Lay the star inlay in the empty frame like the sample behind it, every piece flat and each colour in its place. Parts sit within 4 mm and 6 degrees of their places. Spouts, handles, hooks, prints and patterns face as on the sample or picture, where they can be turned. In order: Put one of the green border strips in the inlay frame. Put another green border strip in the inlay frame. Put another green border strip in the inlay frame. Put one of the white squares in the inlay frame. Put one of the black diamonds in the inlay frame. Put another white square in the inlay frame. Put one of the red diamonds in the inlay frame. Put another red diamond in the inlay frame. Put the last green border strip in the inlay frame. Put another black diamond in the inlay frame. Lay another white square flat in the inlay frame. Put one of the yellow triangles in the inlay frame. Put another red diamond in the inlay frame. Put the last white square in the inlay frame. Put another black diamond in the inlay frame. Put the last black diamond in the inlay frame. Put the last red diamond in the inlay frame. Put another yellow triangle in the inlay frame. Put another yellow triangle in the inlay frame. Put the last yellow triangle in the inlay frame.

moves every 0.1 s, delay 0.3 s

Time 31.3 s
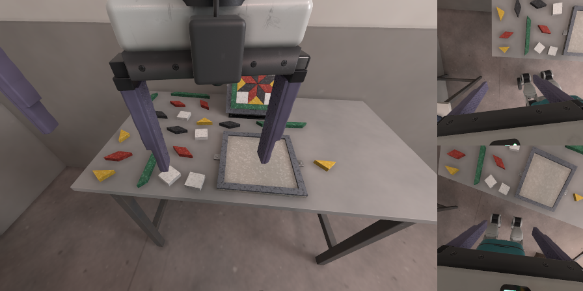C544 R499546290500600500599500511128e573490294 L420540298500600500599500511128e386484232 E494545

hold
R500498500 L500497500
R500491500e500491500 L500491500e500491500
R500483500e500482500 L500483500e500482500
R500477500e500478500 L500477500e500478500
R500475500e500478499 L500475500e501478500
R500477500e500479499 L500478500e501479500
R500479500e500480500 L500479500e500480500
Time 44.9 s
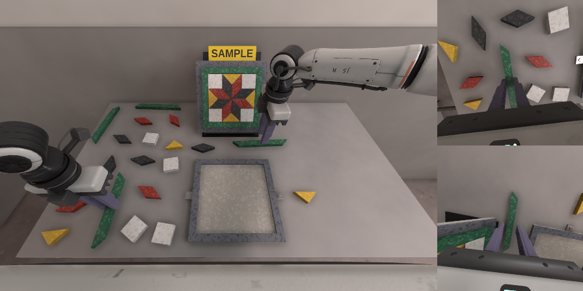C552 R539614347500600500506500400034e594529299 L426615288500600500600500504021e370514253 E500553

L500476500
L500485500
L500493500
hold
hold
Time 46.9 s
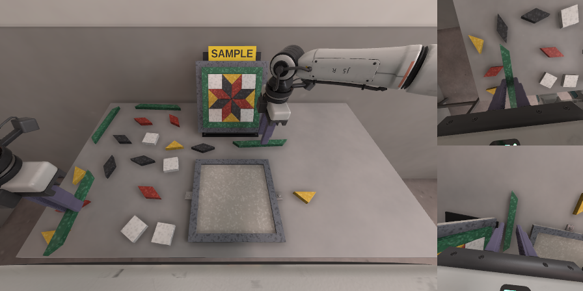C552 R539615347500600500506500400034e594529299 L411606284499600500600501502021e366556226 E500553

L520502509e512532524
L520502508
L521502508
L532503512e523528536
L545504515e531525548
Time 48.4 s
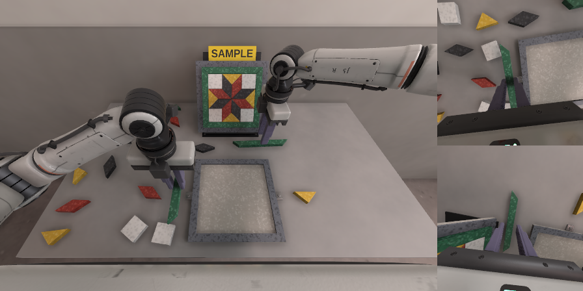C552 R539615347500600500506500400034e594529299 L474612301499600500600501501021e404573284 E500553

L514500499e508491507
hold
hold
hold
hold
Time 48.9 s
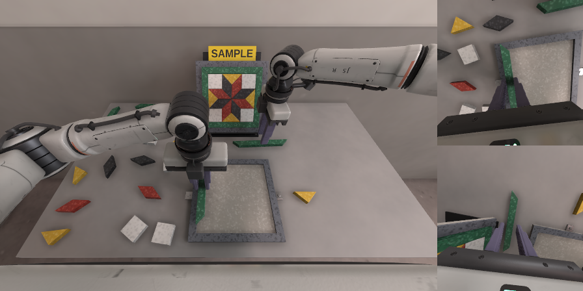C552 R539614347500600500506500400034e594529299 L489613301500600501600500501021e416563295 E500553

R499506500 L501501496e500498501
R499511500 L501502492501500500500e500494502
R499514499 L501501491e499494502
R499513500 L501501493e499494502
R499510500 L500505497501500500500e499495501
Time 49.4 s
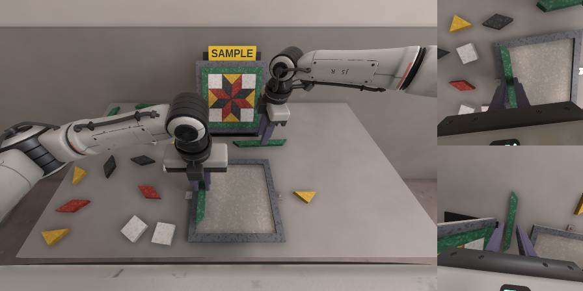C552 R539616347500600500506500400034e594529299 L489613300500600501600500501021e416563295 E500553

R500506500 L500507500502500500500e498495501
R500503500 L500507500e498495501
L500505500e499495501
Le499496501
L500501499499500500500
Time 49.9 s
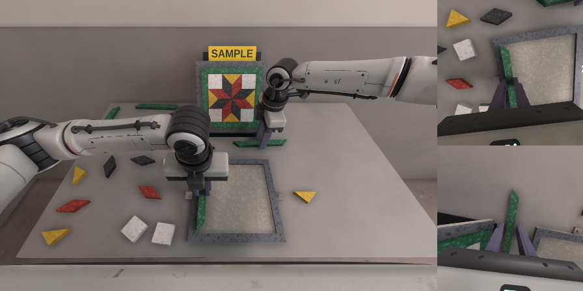C552 R539622347500600500506500400034e593532299 L489616298500600503600500501021e415560296 E500553

L500502498498500500500
L500502499498500500500
L499502501498500500500
L498502501
hold
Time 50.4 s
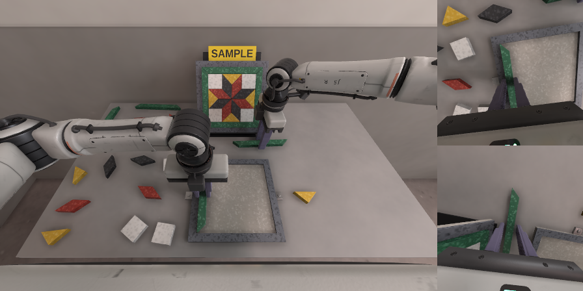C552 R539622347500600500506500400034e593532299 L489618297500600501600500501021e415559296 E500553

hold
hold
R500500500500501500466 L500500500500500500510
L500500500500500500508
hold
hold
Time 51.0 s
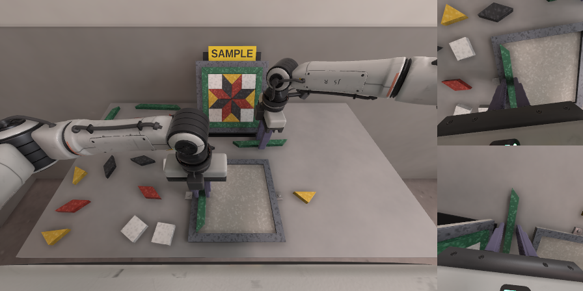C552 R539622347500600500506500400034e593532299 L489618297500600500600500501021e414560296 E500553

hold
hold
R500496500 L500497500
R500490500 L500490500
R498484496 L495486503500501500515
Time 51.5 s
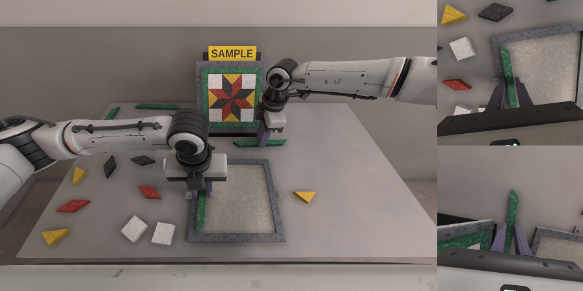C552 R539622347500600500505500400021e593532299 L489618297500600500600500501029e414560296 E500553

R494481489e501486499 L487488507
R488482481 L477493513
R482485472 L467497520
R479490465499501500500 L461499524500501500500
R477494463499502500500 L457500526
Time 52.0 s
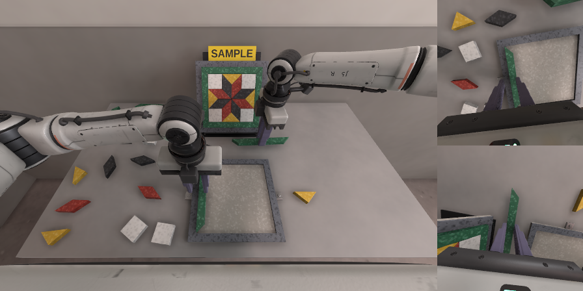C552 R537615344500600501505501400021e594528299 L485613300500600500600500500043e411557296 E500553

R476497462 L456500526500501501500
R476499462500501500500 L456500526500501501500
R477500464 L456500527501502500500
R479501466499501500500 L456500527
R483502471499501500500e488496504 L456501526500501501500e482490485
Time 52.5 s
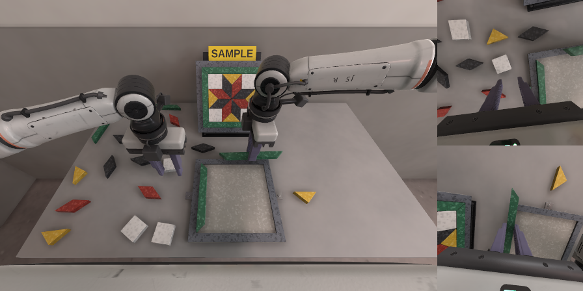C552 R525611324500600500503500400021e593524298 L462613313500600499600500498044e394553287 E500553

R487504478 L456500526500501501500
R492504487 L456500527
L456500527501501500500
R500501499 L456500526
R500500500500501500500 L456500526500502501500
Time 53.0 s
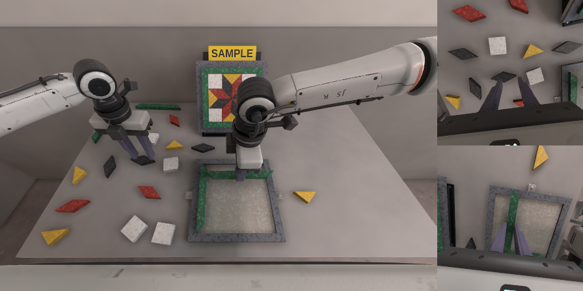C552 R515612309500600500502500400021e587522301 L437613328500600500600500496044e383549278 E500553

L457500527
L457500527
L456500527501501500500
L456500527501502501500
L458500526e509494511
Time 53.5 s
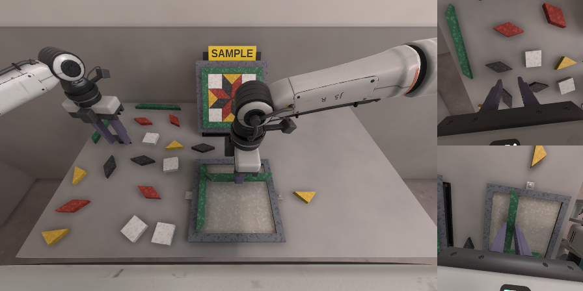C552 R515613308500600500501500400021e586523301 L413613342500600499600500493044e380547275 E500553

L461499525501501501500
L467500520
R500500500 L476503515501501501500
L485504510
L495503505
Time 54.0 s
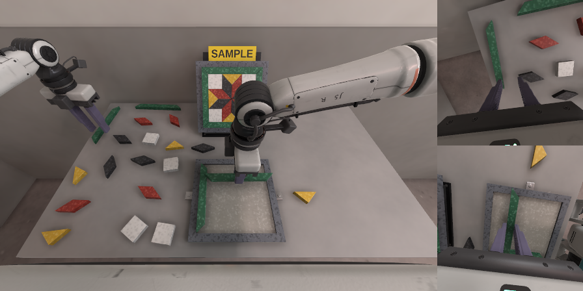C552 R515613308500600500501500400021e586523301 L390613356501600500600499491044e385545280 E500553

hold
L501501500
hold
hold
hold
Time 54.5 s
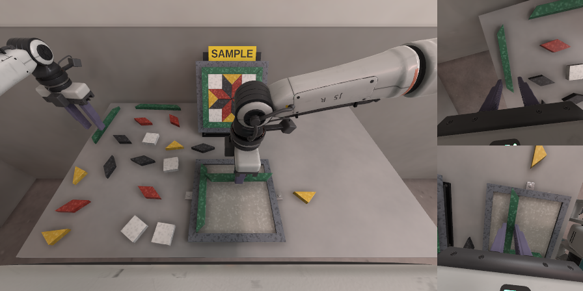C552 R515613308500600500501500400021e586523301 L384614359500600500600500490044e389545284 E500553

B504500500
B516500500
B528500500
B533500500
B526500500
B512500500
